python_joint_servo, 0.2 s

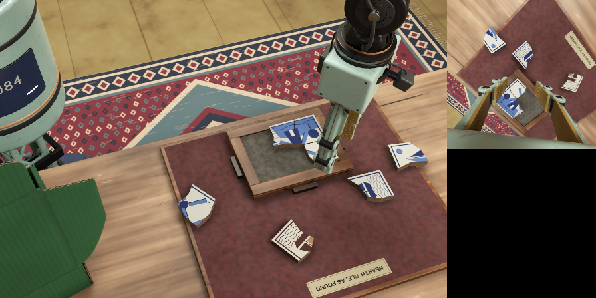R joints -26 48 107 0 25 14, 697 332 93, -1 -1 -100, 21 -98 0, 83. Torso joints 257. Camera 988 -267 900, -43 44 -79, 72 70 0
arm.servo_j([-0.462, 0.845, 1.873, -0.001, 0.440, 0.253])
arm.gripper.move(0.083)
torso.move(0.257)

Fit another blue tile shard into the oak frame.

arm.servo_j([-0.447, 0.877, 1.780, -0.002, 0.483, 0.561])
arm.gripper.move(0.085)
